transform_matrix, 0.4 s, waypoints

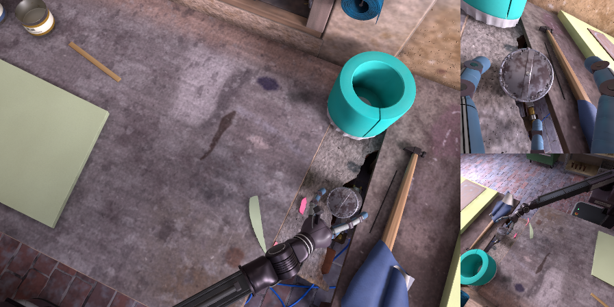R 725 928 86, 43 81 -39, 88 -48 -3, 139, tips 0 -78 147, 67 39 147, -67 39 147. Camera 526 609 1206, -13 30 -94, 91 42 0
matrix: 0.213 0.876 0.432 0.725 0.326 -0.481 0.814 0.928 0.921 -0.032 -0.388 0.086; gripper: 0.139; thumb: 0.000 -0.078 0.147; index: 0.067 0.039 0.147; middle: -0.067 0.039 0.147

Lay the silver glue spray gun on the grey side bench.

matrix: 0.275 0.879 0.391 0.734 0.439 -0.476 0.762 0.966 0.856 -0.038 -0.516 0.054; gripper: 0.129; thumb: 0.000 -0.073 0.147; index: 0.062 0.036 0.147; middle: -0.062 0.036 0.147
